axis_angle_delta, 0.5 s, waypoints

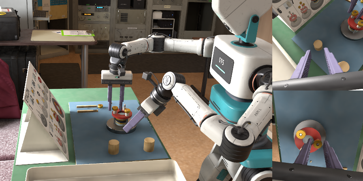R 543 -137 111, 0 0 -100, 100 -2 0, 35. L 509 105 151, 47 -33 -82, -57 -82 0, 41. Base. Camera 690 1236 766, -16 -91 -38, -99 14 7

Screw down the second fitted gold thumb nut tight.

right position: 0.0 0.0 0.0; rotation: 0.00 0.00 1.00 61.7
left position: 0.0 0.0 0.0
base: 0.0 0.0 0.0
